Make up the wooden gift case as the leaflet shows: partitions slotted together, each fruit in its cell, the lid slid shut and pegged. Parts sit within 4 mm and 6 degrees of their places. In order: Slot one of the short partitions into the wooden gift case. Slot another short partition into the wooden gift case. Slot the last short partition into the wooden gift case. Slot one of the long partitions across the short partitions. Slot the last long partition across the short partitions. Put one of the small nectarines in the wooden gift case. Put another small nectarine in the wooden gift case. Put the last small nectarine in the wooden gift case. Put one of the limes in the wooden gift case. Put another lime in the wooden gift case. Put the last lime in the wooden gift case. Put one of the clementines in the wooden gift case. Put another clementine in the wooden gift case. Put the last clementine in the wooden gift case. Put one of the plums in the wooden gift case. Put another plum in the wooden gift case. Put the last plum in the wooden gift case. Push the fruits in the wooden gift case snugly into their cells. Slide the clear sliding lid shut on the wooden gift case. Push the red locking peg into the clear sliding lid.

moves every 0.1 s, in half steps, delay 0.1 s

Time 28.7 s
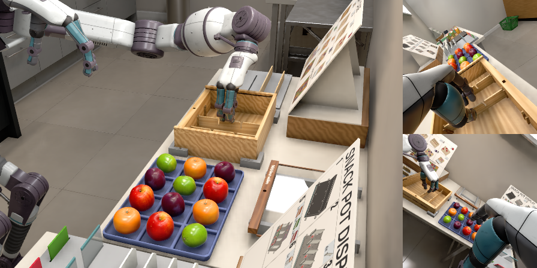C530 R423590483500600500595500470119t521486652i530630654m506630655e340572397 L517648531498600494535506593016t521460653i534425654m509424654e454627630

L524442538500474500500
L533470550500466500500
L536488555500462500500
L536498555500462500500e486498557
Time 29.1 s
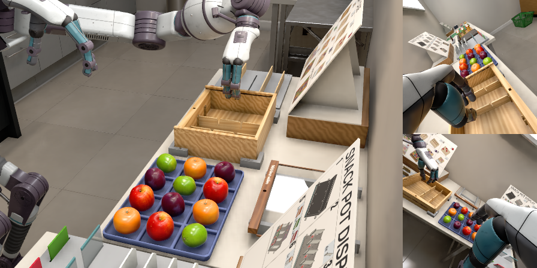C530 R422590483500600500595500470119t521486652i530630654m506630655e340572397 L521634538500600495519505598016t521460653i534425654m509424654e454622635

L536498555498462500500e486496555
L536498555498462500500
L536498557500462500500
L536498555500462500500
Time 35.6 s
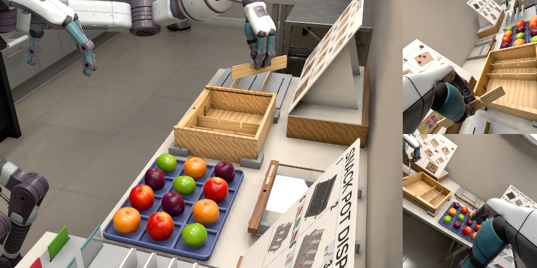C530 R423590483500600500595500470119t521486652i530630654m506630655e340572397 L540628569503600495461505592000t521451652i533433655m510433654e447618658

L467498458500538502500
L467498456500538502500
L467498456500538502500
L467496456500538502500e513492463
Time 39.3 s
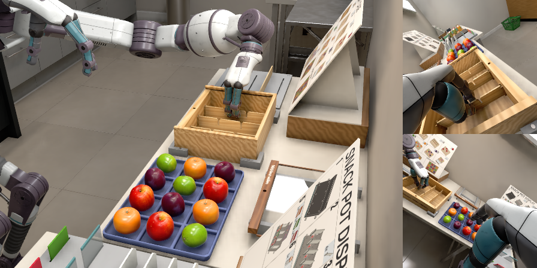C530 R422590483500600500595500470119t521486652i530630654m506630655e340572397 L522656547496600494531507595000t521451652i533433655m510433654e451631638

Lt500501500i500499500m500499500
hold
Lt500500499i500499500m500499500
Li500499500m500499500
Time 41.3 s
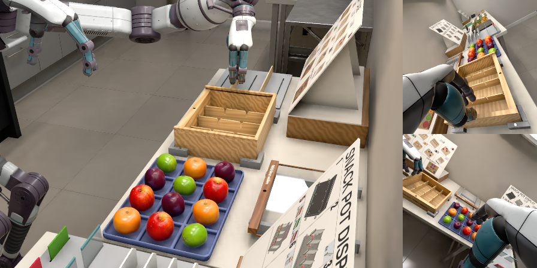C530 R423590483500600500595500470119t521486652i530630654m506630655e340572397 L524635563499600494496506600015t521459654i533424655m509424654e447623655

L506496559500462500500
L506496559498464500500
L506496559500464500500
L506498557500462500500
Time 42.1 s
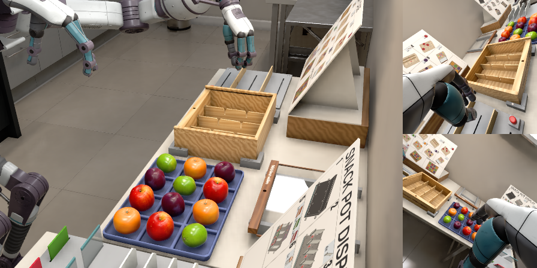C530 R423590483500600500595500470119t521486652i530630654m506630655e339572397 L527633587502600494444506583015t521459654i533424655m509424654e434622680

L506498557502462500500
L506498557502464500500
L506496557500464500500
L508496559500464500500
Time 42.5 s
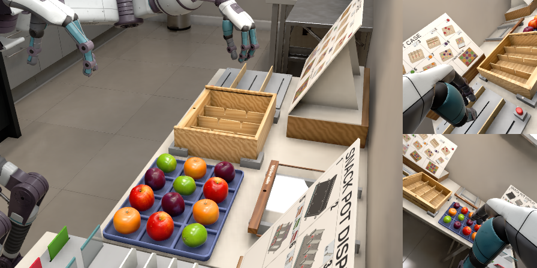C530 R423590483500600500595500470119t521486652i530630654m506630655e339572397 L528633600503600496424505565015t521459654i533424655m509424654e428620688

L506498557502464498500
L506500557502462498500
L507520551502466500500e476490526
L505550542502472500500
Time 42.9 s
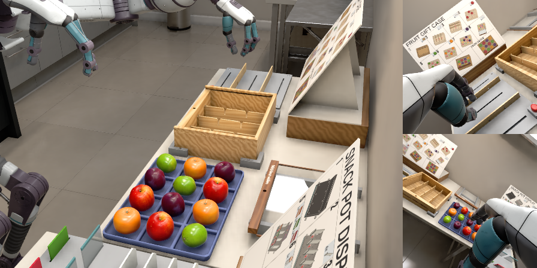C530 R423590483500600500595500470119t521486652i530630654m506630655e339572397 L530632612505600497409506541015t521459654i533424655m509424654e422618694

L504566528500482500500
L503558512500492500500
L502536504
hold
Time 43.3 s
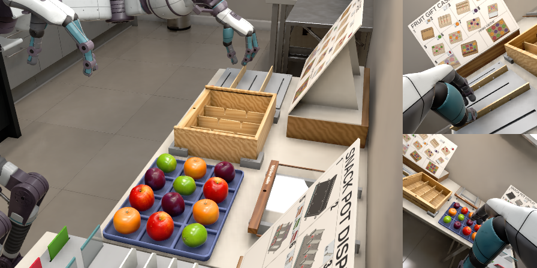C530 R423590483500600500595500470119t521486652i530630654m506630655e340572397 L530644617504600498405505531015t521459654i533424655m509424654e418619698

L498502500
hold
hold
L500516498
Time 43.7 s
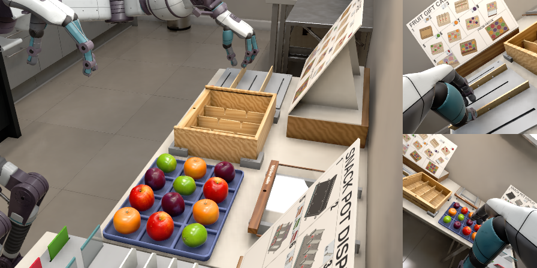C530 R423590483500600500595500470119t521486652i530630654m506630655e340572397 L530645617505600498405505531015t521459654i533424655m509424654e417619699

L500530498
L500540498
L502542500
L500538500
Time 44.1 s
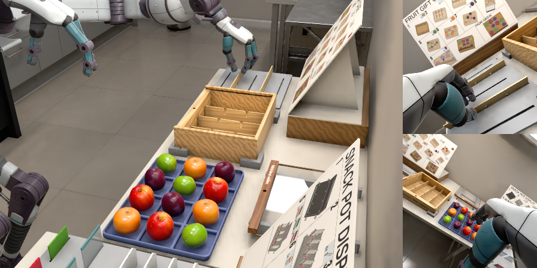C530 R423590483500600500595500470119t521486652i530630654m506630655e340572397 L530651616504600498405505531015t521459654i533424655m509424654e417621699

L500528500
L500516500
hold
hold
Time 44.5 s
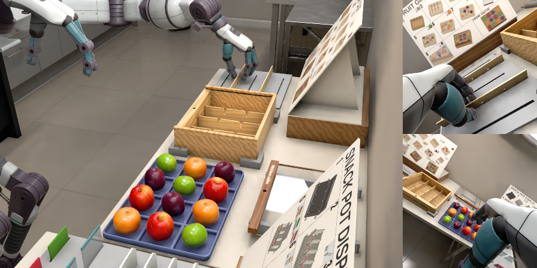C530 R423590483500600500595500470119t521486652i530630654m506630655e340572397 L530657617505600498405505531015t521459654i533424655m509424654e416622699

hold
Lt500496500i500504500m500503500
Lt500494500i500506500m500505500
Lt500494500i500506500
Lt500494500i500506500m500505500
Lt500495499i500506499m500505500
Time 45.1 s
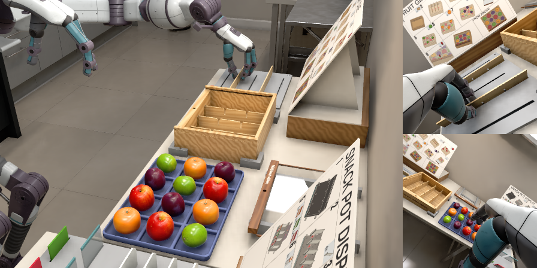C530 R423590483500600500595500470119t521486652i530630654m506630655e340572397 L530657617505600498405505531005t521455654i533429655m509428654e416622699

Lt500495499i500505499m500505500
L500490500t500500499i500501499m500505500
L500474500t501489497i499506498m500503498
L500450500t502478492i498510496m499507495e508480499
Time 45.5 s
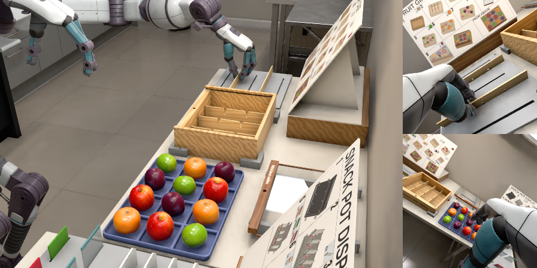C530 R423590483500600500595500470119t521486652i530630654m506630655e340572397 L530656617505600498405505531000t521453654i534433655m509432655e416622699

L498428500t504470487i497514494m499510493
L498410496t504472488m499512493
L499402488
L498414464
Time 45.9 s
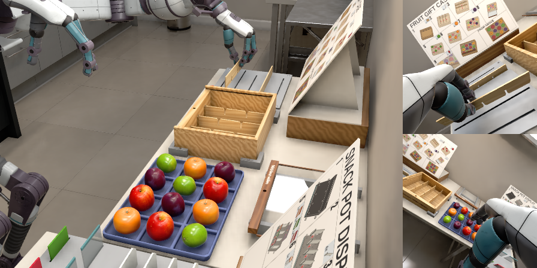C530 R423590483500600500595500470119t521486652i530630654m506630655e340572397 L530642616505600498405505531000t521450653i534433654m509432654e418618698

L499442428
L497472402e552504443
L497488392e552506439
L495494389e553508433
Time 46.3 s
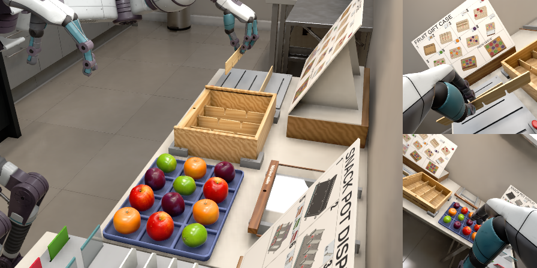C530 R423590483500600499595500470119t521486652i530630654m506630655e340572397 L530629603505600498405505531000t521450653i534433654m510432654e427617689

L495496389e551512429
L495494389e549508427
L495496389e547506425
L495496389e546506419
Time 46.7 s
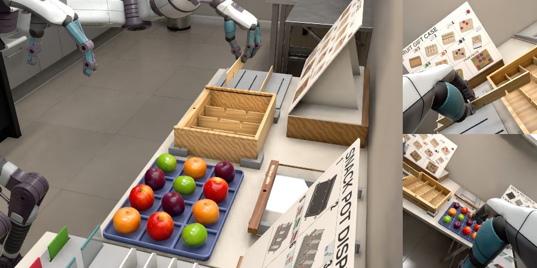C530 R423590483500600499595500470119t521486652i530630654m506630655e340572397 L529627580504600498405505531000t521450653i534433654m510432654e438619675

L495496391e542504419
L495496389e540498416
L495496389
L495500393
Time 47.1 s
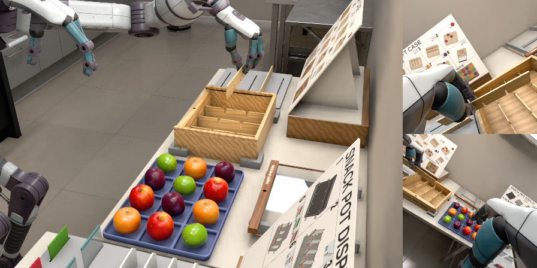C530 R423590483500600499595500470119t521486652i530630654m506630655e340572397 L528627557504600498405504531000t521450653i534433654m510432654e447620657

L495512401
L497526426
L498536464
L500532494
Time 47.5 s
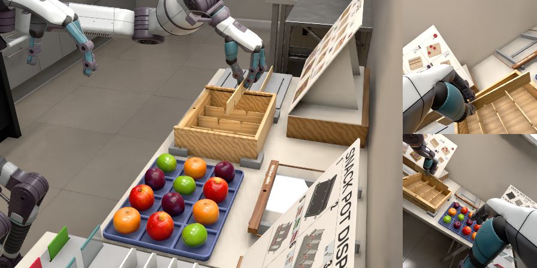C530 R423590483500600500595500470119t521486652i530630654m506630655e340572397 L527629536504600499405504531000t521450653i534433654m510432654e453621641

L502516504
hold
hold
hold
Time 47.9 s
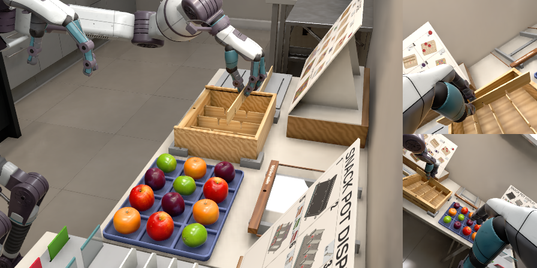C530 R423590483500600499595500470119t521486652i530630654m506630655e340572397 L527633536505600498405505531000t521450653i534433654m510432654e452623641

hold
L500508500500496498500e500498504
L498514498498494498500
L498516498498494498500
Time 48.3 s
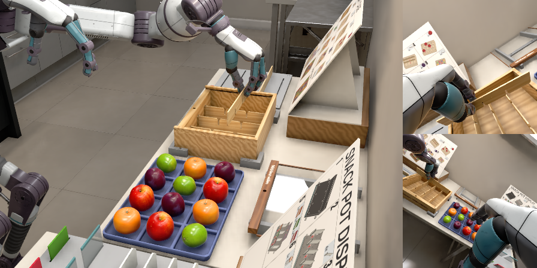C530 R423590483500600500595500470119t521486652i530630654m506630655e340572397 L527634535505600498405506530000t521450653i534433654m510432654e452623641

L498516498500494498500
L498520498
L498524498
L500526500
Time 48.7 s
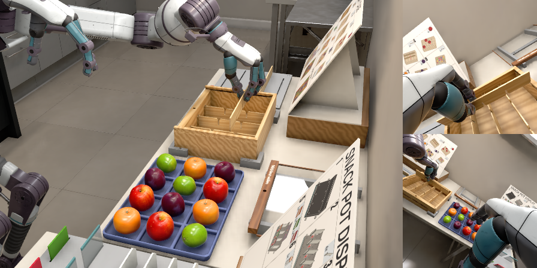C530 R423590483500600500595500470119t521486652i530630654m506630655e340572397 L527637535507600498404507527000t521450653i534433654m510432654e452625641

L502524502
L500514500
hold
hold
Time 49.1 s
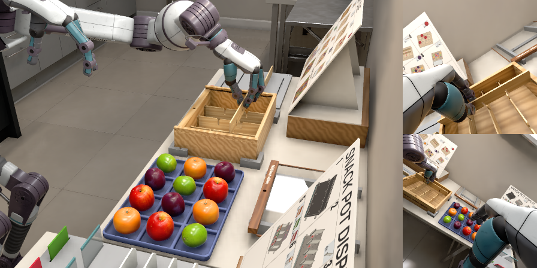C530 R423590483500600500595500470119t521486652i530630654m506630655e340572397 L527642535506600498404507527000t521450653i534433654m510432654e451628642

L500500500
L500502500
L500512500
L500524500502500500500
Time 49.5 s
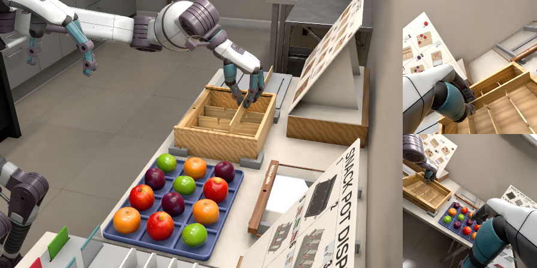C530 R423590483500600500595500470119t521486652i530630654m506630655e340572397 L527642535507600498404507527000t521450653i534433654m510432654e451628642

L500536500t505473489m498513494
L500540498
L500542500e494512506
L502538500
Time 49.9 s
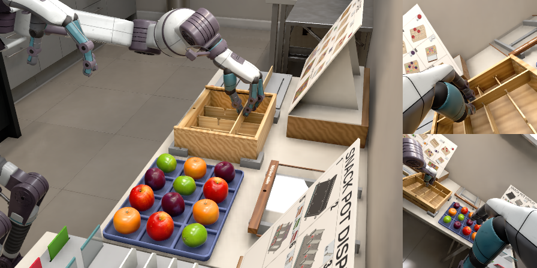C530 R423590483500600500595500470119t521486652i530630654m506630655e340572397 L527650535506600499404506527000t522450653i534434654m510432654e450631642

L500534500
L500530500
L500516500
hold
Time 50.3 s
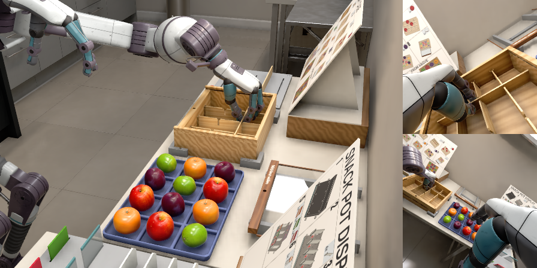C530 R423590483500600500595500470119t521486652i530630654m506630655e339572397 L527656535506600499404506527000t522450653i534434654m510432654e449633643

hold
Lt504479492i497510496m498510495
Lt501493498i499503499m499503499
Lt500501500i500499500m501500500
Lm501499500
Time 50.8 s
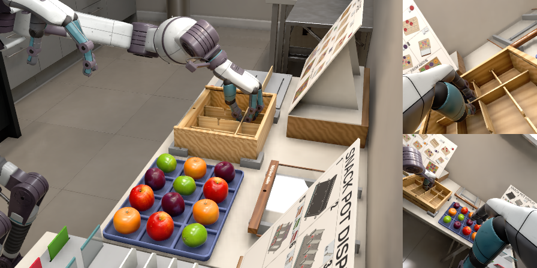C530 R423590483500600500595500470119t521486652i530630654m506630655e339572397 L527656535507600499404507527000t521451653i534433655m509432654e449634643

Lt500501500i500499500
Lm500499500
Lt500502500i500497500m500497500
Lt500507500i500493500m500493500
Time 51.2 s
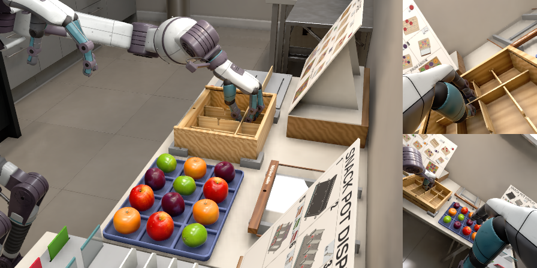C530 R423590483500600500595500470119t521486652i530630654m506630655e339572397 L527656535507600499404507527002t521453653i534431655m511430654e449634643

Lt500508500i500493500m499493500
Lt500505500m499496500
hold
Lm499501500
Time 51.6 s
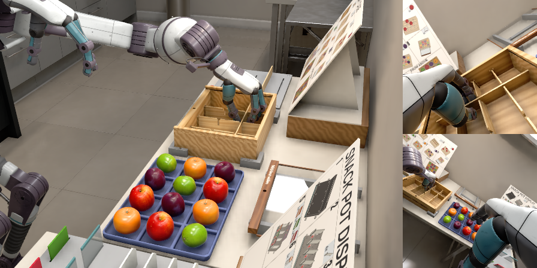C530 R423590483500600500595500470119t521486652i530630654m506630655e339572397 L527656535507600499404507527016t521460653i534424655m510423654e448634643

L500498500
L500478500
L500454500
L500424502e514462495
L501408508e516452497
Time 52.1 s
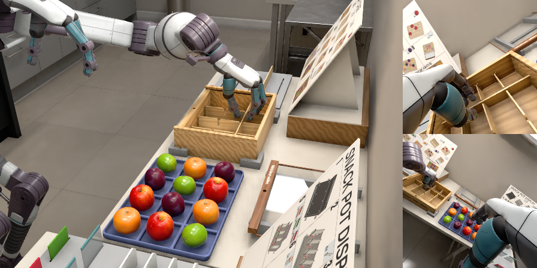C530 R423590483500600500595500470119t521486652i530630654m506630655e340572397 L527650535507600499404507527015t521460653i534424655m509424654e449632643

L513418539
L525444574
L535474601500502502500
L539488607e477488569
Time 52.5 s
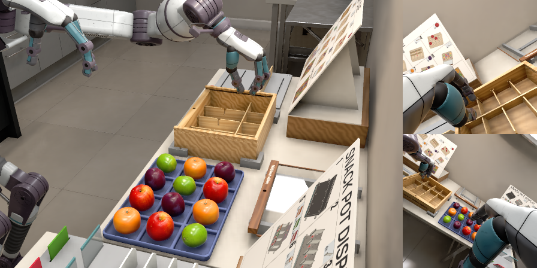C530 R422590483500600500595500470119t521486652i530630654m506630655e340572397 L530635545507600499404507527015t521460653i534424655m509424654e450624647

L539496609500502502500e473488570
L537494607500502500500e474490564
L537496607500502500500e474492560
L539496609498502500500e474490556
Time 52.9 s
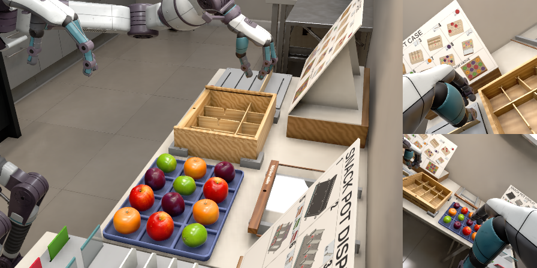C530 R423590483500600500595500470119t521486652i530630654m506630655e339572397 L539634568506600499404506529015t521460653i534424655m509424654e445622661

L539494609498502502500e474488552
L539494609500502502500e475488546
L539496607500502500500e477490541
L537504603500502500500e475494538
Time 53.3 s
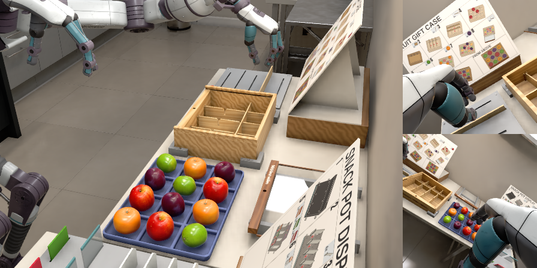C530 R423590483500600500595500470119t521486652i530630654m506630655e340572397 L547633591505600498405505530015t521460653i534424655m509424654e440619672

L530532588500502500500e478504533
L523558568e478512529
L514564537e483520517
L507550515e489516509
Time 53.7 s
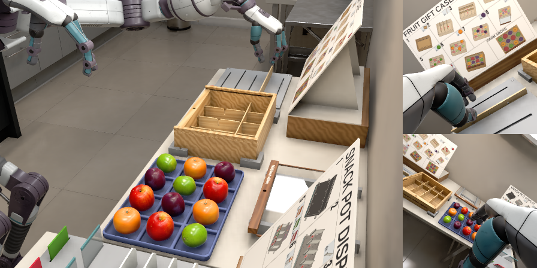C530 R423590483500600500595500470119t521486652i530630654m506630655e340572397 L553641608505600498405505531015t521460653i534424655m509424654e435620679

L500528500e496510504
hold
hold
hold
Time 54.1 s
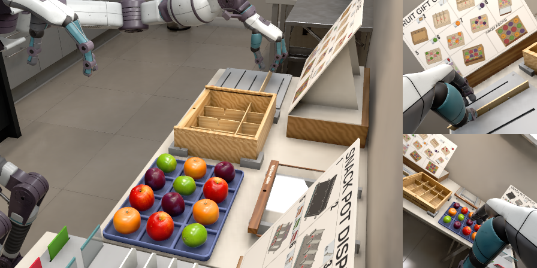C530 R423590483500600500595500470119t521486652i530630654m506630655e340572397 L553646609505600498405505531015t521460653i534424655m509424654e434622680

L500514500
L502528498
L502540500
L502540500
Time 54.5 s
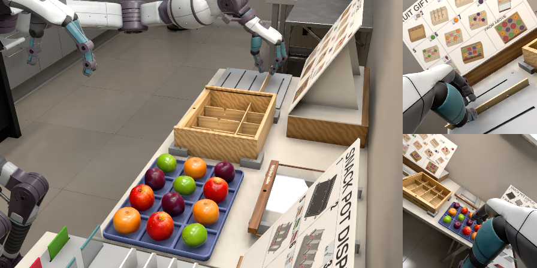C530 R423590483500600500595500470119t521486652i530630654m506630655e340572397 L553649609505600498405505531015t521460653i534424655m509424654e433623680

L500536500
L500526498
L500514500
hold
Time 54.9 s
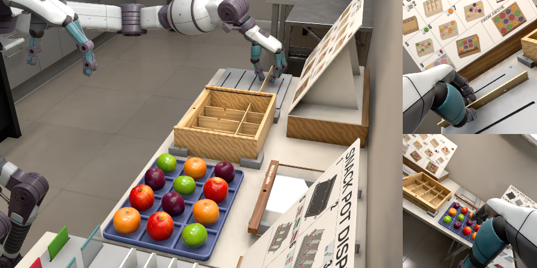C530 R423590483500600500595500470119t521486652i530630654m506630655e340572397 L553656609505600498405505531015t521460653i534424655m509424654e432626680

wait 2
Lt500496500i500504500m500503500
Lt500495500i500505500m500505500
Lt500495500i500506500
Lt500495500i500506500m500505500
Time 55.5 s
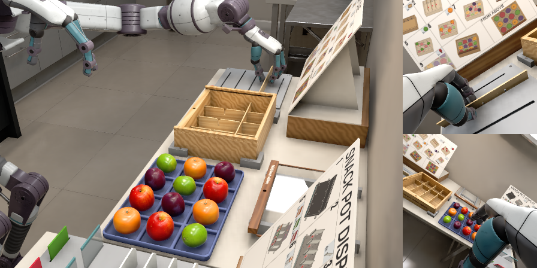C530 R423590483500600500595500470119t521486652i530630654m506630655e340572397 L553656609505600498405505531010t521457653i534427655m509427654e432626680

Lt500495500i500506500m500505500
Lt500495500i500506500m500505500
L500490498t500499500i500502500m500500499
L500476500t501489496i498505498m500504498
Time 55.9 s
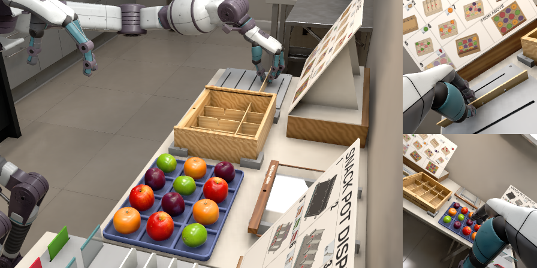C530 R423590483500600500595500470119t521486652i530630654m506630655e340572397 L553656609505600498405505531000t521453654i534433655m509432655e432626680

L500452500t502478491i497510495m499508495
L498428500t503472488i497514494m499512494
L496410496e515464493
L493402489i497514494m499513494e519458489
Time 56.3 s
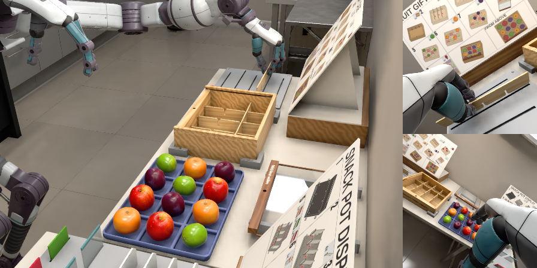C530 R423590483500600500595500470119t521486652i530630654m506630655e340572397 L553647609505600498405506531000t521451653i534433655m509432654e433623680

L482412471
L466442440
L454470417
L446488408
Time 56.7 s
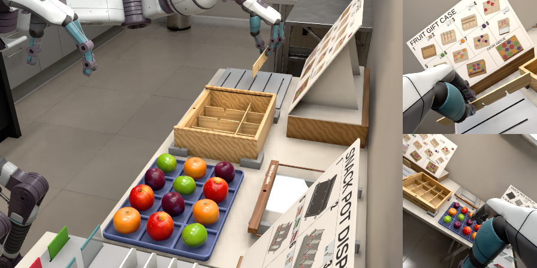C530 R422590483500600499595500470119t521486652i530630654m506630655e340572397 L549630602505600498405506531000t521451653i535434654m510433654e437617677

L444494406e514504477
L444496408e516502473
L444494408e520500467
L444496406
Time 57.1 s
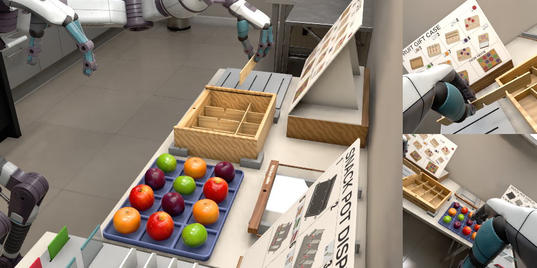C530 R423590483500600500595500470119t521486652i530630654m506630655e340572397 L538628583506600498405506531000t521451653i535434654m510433654e440618672

L446496406
L444496404
L444496406
L444496406e526498446
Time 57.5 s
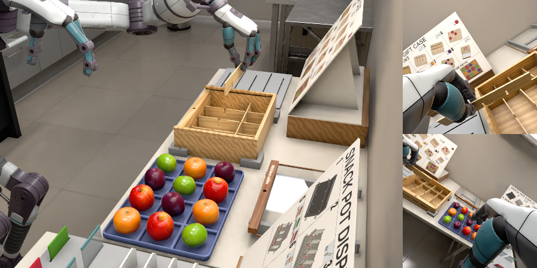C530 R423590483500600500595500470119t521486652i530630654m506630655e340572397 L526627563505600498405506531000t521451653i535434654m510433654e444620664

L446502410t504473489
L450512414
L462526437
L482536471
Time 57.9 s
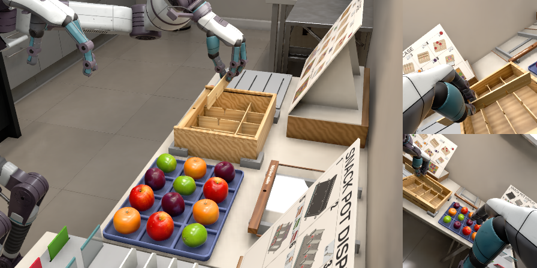C530 R422590483500600500595500470119t521486652i530630654m506630655e340572397 L514627544505600498405506531000t522451653i535434654m510433654e449621652

L498532496
hold
hold
hold
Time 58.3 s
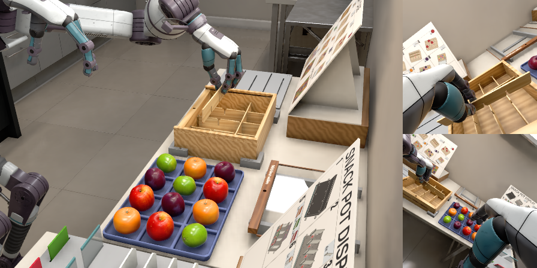C530 R423590483500600500595500470119t521486652i530630654m506630655e340572397 L512633540505600498405505531000t522451653i535434654m510433654e449624650

hold
L498508500498498500500
L498514502498494498500
L498514502498494498500
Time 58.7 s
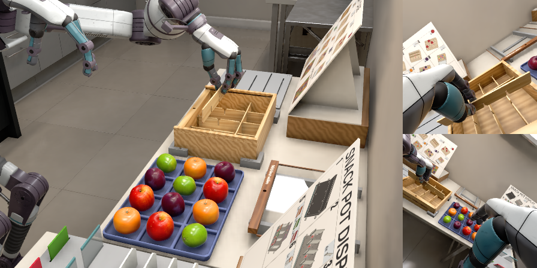C530 R423590483500600500595500470119t521486652i530630654m506630655e340572397 L512633540505600498405506531000t522451653i535434654m510433654e449625650

L498512500498494498500
L498518500e498502504
L500526500
L502526500
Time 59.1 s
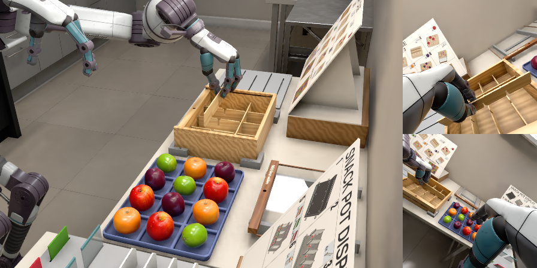C530 R423590483500600500595500470119t521486652i530630654m506630655e340572397 L511637540506600497404507527000t522451653i535434654m510433654e448626651

L500524500
L500514500
hold
hold
